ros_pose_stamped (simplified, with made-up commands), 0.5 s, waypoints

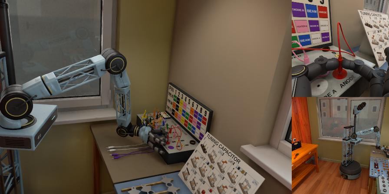R 820 220 871, 95 -31 -1, -31 -95 -7, 4, tips 0 -15 158, 30 107 170, 0 12 160, -30 107 170. Base. Camera 609 -1118 1631, 4 93 -35, 100 -2 8
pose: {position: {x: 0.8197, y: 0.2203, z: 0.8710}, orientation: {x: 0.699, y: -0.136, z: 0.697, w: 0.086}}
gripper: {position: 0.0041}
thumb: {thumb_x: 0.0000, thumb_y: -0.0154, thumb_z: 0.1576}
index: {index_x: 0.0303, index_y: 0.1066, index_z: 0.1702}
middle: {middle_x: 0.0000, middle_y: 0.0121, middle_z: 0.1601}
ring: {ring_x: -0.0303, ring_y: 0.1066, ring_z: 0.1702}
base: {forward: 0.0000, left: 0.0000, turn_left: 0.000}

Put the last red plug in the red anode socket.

pose: {position: {x: 0.8229, y: 0.2200, z: 0.8626}, orientation: {x: 0.699, y: -0.136, z: 0.697, w: 0.086}}
gripper: {position: 0.0000}
thumb: {thumb_x: 0.0000, thumb_y: -0.0051, thumb_z: 0.1516}
index: {index_x: 0.0303, index_y: 0.1019, index_z: 0.1729}
middle: {middle_x: 0.0000, middle_y: -0.0059, middle_z: 0.1501}
ring: {ring_x: -0.0303, ring_y: 0.1024, ring_z: 0.1726}
